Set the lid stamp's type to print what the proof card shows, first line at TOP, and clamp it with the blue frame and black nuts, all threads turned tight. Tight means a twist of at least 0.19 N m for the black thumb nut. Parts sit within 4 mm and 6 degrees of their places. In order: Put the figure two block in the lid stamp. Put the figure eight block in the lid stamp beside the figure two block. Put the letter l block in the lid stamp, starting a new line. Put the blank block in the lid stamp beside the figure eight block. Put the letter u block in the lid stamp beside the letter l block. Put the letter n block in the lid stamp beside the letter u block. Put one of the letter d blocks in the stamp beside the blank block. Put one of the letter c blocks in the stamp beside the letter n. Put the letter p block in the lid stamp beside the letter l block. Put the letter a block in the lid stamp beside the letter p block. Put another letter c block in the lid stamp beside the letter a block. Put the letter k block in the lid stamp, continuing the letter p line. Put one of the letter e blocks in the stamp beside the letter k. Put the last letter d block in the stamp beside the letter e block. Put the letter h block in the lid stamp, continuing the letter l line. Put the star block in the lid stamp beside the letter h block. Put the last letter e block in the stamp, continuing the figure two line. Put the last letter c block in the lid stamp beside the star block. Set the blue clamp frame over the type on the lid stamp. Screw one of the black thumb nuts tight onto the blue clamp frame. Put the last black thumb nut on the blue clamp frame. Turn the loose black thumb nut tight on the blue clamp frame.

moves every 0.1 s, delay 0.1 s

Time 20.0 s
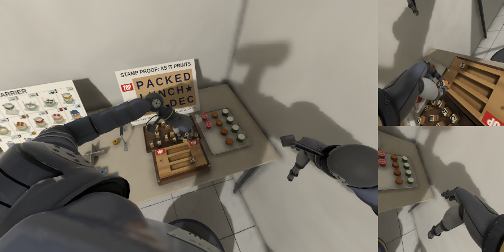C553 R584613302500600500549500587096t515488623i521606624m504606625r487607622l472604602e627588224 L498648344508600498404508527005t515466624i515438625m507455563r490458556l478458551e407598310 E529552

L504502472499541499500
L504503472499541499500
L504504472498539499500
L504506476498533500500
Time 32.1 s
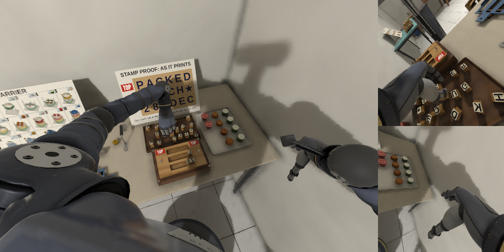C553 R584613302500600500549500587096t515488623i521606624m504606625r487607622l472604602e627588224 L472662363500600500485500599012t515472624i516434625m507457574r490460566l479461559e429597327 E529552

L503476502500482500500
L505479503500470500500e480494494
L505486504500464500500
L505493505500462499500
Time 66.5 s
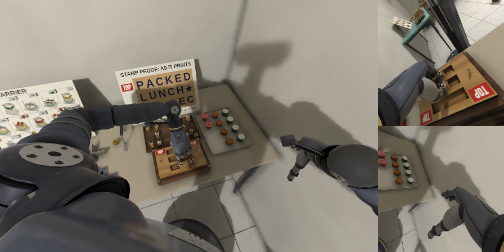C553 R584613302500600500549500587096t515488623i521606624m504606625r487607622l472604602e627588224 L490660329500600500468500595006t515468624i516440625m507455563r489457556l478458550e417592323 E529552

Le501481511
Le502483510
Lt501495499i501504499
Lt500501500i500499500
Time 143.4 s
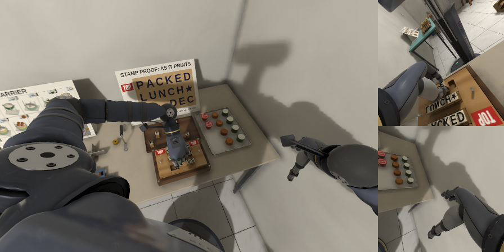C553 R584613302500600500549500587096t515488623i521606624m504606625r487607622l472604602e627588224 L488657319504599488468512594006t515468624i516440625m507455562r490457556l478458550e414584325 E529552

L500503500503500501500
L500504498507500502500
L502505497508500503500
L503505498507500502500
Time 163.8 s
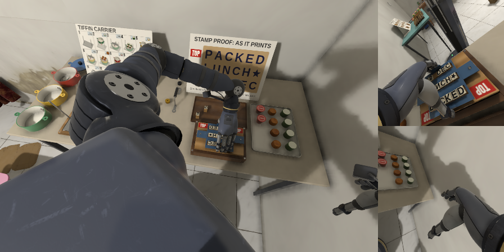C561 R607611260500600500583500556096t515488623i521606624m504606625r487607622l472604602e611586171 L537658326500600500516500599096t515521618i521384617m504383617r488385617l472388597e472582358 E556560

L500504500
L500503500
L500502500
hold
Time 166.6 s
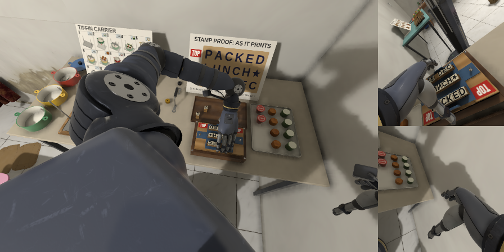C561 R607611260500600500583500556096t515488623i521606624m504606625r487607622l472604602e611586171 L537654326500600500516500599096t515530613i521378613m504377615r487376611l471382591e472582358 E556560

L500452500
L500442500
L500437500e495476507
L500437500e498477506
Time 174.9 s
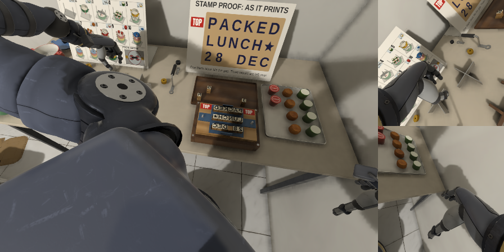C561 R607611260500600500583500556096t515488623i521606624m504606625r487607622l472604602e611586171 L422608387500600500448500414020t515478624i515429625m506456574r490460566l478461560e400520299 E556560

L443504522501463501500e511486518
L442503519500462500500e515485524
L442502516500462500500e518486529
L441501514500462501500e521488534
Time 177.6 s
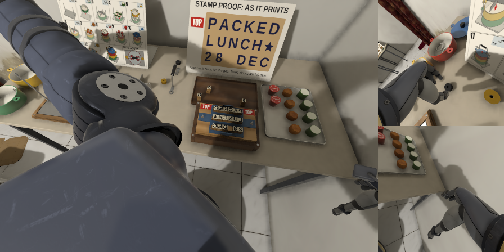C561 R607611260500600500583500556096t515488623i521606624m504606625r487607622l472604602e611586171 L346628403500600500590500457020t515478624i515429625m506456574r490460566l478461560e414543337 E556560

L501513501e490515490
L500513500e488517488
L499509499e492513492
L500505500e497507496
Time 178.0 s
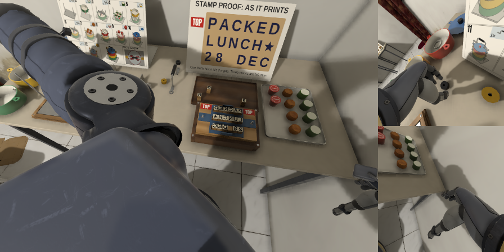C561 R607611260500600500583500556096t515488623i521606624m504606625r487607622l472604602e611586171 L347633403500600500590500456020t515478624i515429625m506456574r490460566l478461560e411548334 E556560

hold
L500500500
hold
Lt501495500i500503500
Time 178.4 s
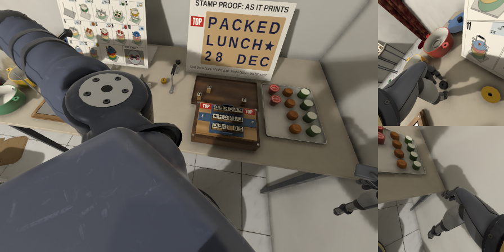C561 R607610260500600500583500556096t515488623i521606624m504606625r487607622l472604602e611585171 L347634403500600500590500456020t515478624i515429625m506456574r490460566l478461560e410550333 E556560

L500500500i500504500
Lt500495500
Lt500496500i500504500
Lt500496500i500504500
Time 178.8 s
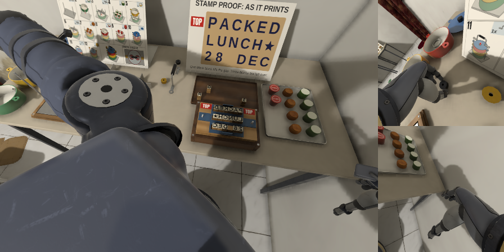C561 R607610260500600500583500556096t515488623i521606624m504606625r487607622l472604602e611585171 L347634403500600500590500457014t515473624i516432625m506456574r490460566l478461560e410550333 E556560

Lt500496500i500504500
Lt500499500i500501500
Lt500496499i500505499m500500499r500500499l501500499
Lt501491497i501509497m500500497r500500497l501500497
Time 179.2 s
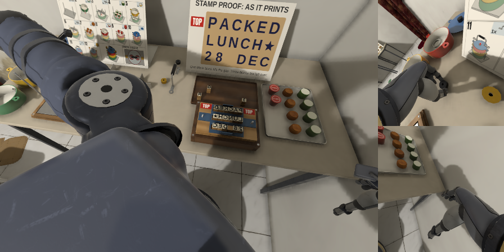C561 R607610260500600500583500556096t515488623i521606624m504606625r487607622l472604602e611585171 L347634403500600500590500457011t515471625i515434626m506456574r490460566l478461560e410550333 E556560

Lt501489497i502511497
Li501510497m500500497r500500497l501500497
Lt500489497i501511497m500500497r500500497l501499497
Lm500500497
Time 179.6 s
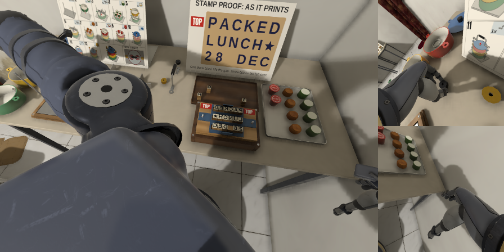C561 R607610260500600500583500556096t515488623i521606624m504606625r487607622l472604602e611585171 L347634403500600500590500457009t515470624i516435625m506456571r490460563l479461557e411550333 E556560

Lm500500497r500500497l500500498
Lm500500497r500500497l500500498
hold
Lm500500497r500499497l500499498
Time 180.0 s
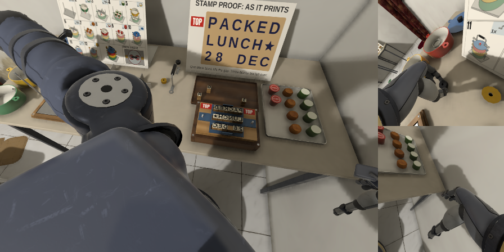C561 R607610260500600500583500556096t515488623i521606624m504606625r487607622l472604602e611585171 L347634403500600500590500456009t515470624i515435625m506456567r490460559l479460554e411550333 E556560

hold
Lm500500497l500499498
L499499500
Lm500499498r499499499l500499499
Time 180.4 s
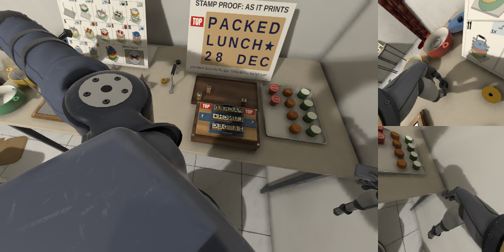C561 R607610260500600500583500556096t515488623i521606624m504606625r487607622l472604602e611585171 L347634403500600500590500456009t515470624i515435625m507456564r490459557l479459552e411550333 E556560

hold
hold
L500491499r500498499e494494493
Re500498499 L501480499e492485489
L504466498500502500500
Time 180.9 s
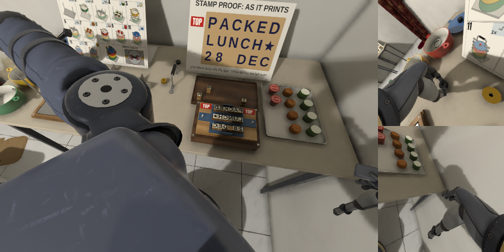C561 R607610259500600500583500556096t515488623i521606624m504606625r487607622l472604602e611586171 L347633403500600500590500456010t515470624i515435625m507455562r490458556l478459551e410550332 E556560

L508456498500504500500
L520454496500509500500
L537462494500518499500
L552474493501525499500e497453470
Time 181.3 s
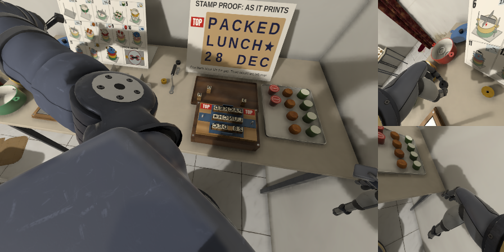C561 R607611260500600500583500556096t515488623i521606624m504606625r487607622l472604602e611585171 L351616402499600500587501451010t515470624i515435625m507455562r490457556l478459551e407534325 E556560

L560487491501528499500e501461475
L564497490500530499500
L564502489500531499500
L563502487500531499500
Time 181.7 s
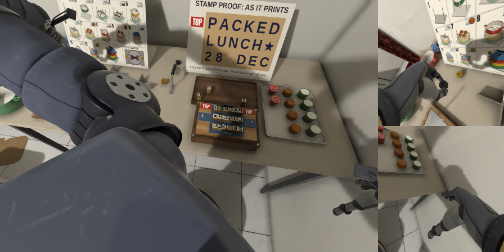C561 R607610260500600500583500556096t515488623i521606624m504606625r487607622l472604602e611585171 L378609399499600501556501417010t515470624i515435625m507455562r490457556l478459551e407515312 E556560

L562502484500530499500
L562501481500530499500
L562502477500530499500
L560502474499530499500
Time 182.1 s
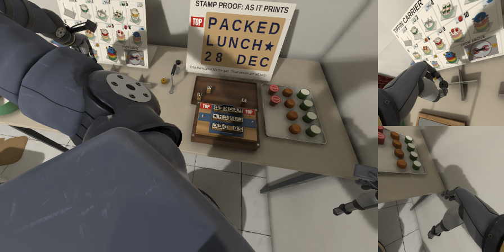C561 R607610260500600500583500556096t515488623i521606624m504606625r487607622l472604602e611585171 L401609393499600501521501402010t515470624i515435625m507455562r490457556l478459551e406511306 E556560

L559502471499531499500
L558502469500531499500
L557502468500530499500
L556502468500530499500
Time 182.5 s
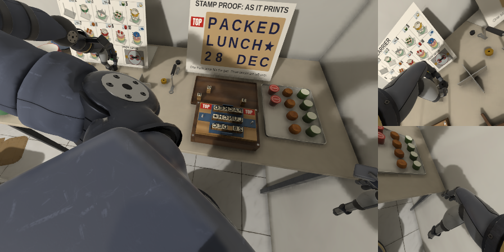C561 R607610260500600500583500556096t515488623i521606624m504606625r487607622l472604602e611585171 L426609381499600501476500403010t515470624i515435625m507455562r490457556l478459551e402513296 E556560

L557502467499531499500
L557501467499531498500
L557501467499531498500
L557501467499530499500
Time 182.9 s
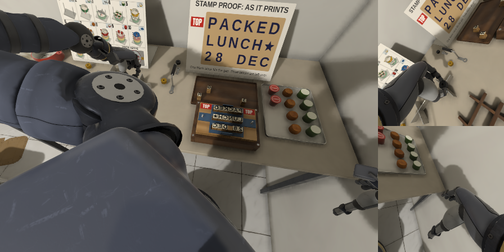C561 R607610260500600500583500556096t515488623i521606624m504606625r487607622l472604602e611585171 L450609367499600501436500423010t515470624i515435625m507455562r490457556l478459551e398522290 E556560

L556501468500530499500
L556501468500530499500
L556500468499530499500
L555500467499530500500
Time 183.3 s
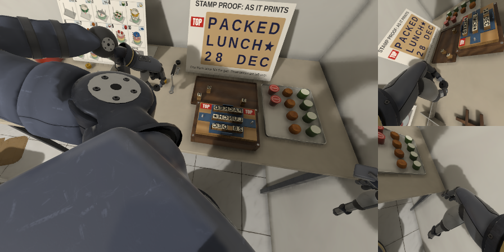C561 R607610260500600500583500556096t515488623i521606624m504606625r487607622l472604602e611585171 L474609353500600501409500459010t515470624i515435625m507455562r490457556l478459551e397528298 E556560

L555501468499530500500t499489497
L555501468500530500500
L555502468500530499500
L549505471499526499500
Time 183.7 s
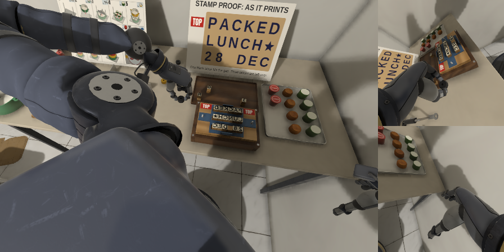C561 R607610260500600500583500556096t515488623i521606624m504606625r487607622l472604602e611585171 L498610340499600501400499503010t514470624i515435625m507455562r490457556l478459551e404533320 E556560

L538509478499520499500
L524509486500513500500
L509505493
hold
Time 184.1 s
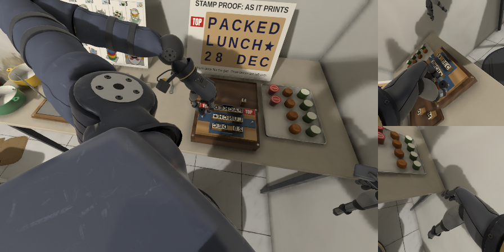C561 R607610259500600500583500556096t515488623i521606624m504606625r487607622l472604602e611585171 L514613330499600500406499534010t514470624i515435625m507455562r490457556l478459551e417542340 E556560

L499499500
L500499500500500499500
hold
hold
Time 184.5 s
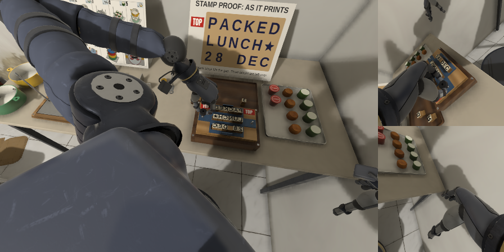C561 R607610260500600500583500556096t515488623i521606624m504606625r487607622l472604602e611585171 L515613329500600500406500534010t514470624i515435625m507455562r490457556l478459551e417542340 E556560

L500501500
L499504500
L499506500
L500505500t502489497
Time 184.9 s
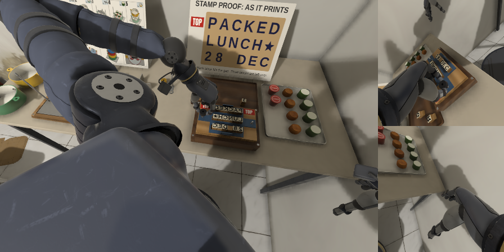C561 R607610260500600500583500556096t515488623i521606624m504606625r487607622l472604602e611585171 L514614329500600500406500534010t514470624i515435625m507455562r490457556l478459551e417542340 E556560

L500505500
L500505500
L500506500
L500506500
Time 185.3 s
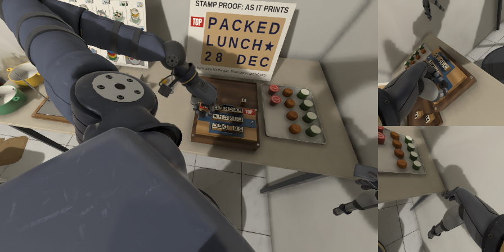C561 R607610260500600500583500556096t515488623i521606624m504606625r487607622l472604602e611585171 L515616330500600500406500534010t515470624i515435625m507455562r490457556l478459551e418542341 E556560

L500505500
L500504499
hold
L500500500
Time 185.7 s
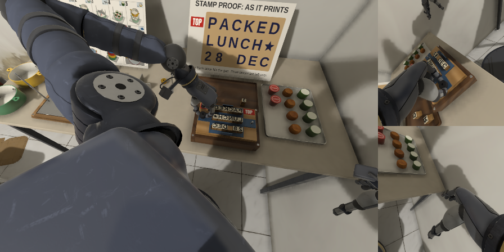C561 R607610260500600500583500556096t515488623i521606624m504606625r487607622l472604602e611585171 L515618330500600500406500534009t514470624i515435625m507455562r490457556l478459551e419542342 E556560

L500500500
hold
L499500499
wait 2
L499501499500516501500
L499502499500533501500
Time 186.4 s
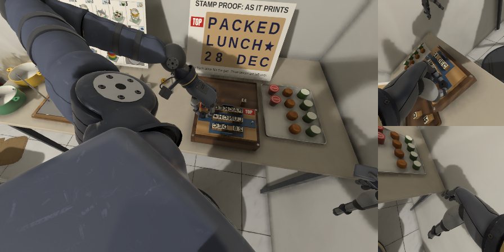C561 R607610260500600500583500556096t515488623i521606624m504606625r487607622l472604602e611585171 L515618330500600500407500536009t514469624i515435625m507455562r490457556l478459551e419543343 E556560

L500502499500541500500
L500502499499543500500
L500502499499543500500
L500502499500543500500
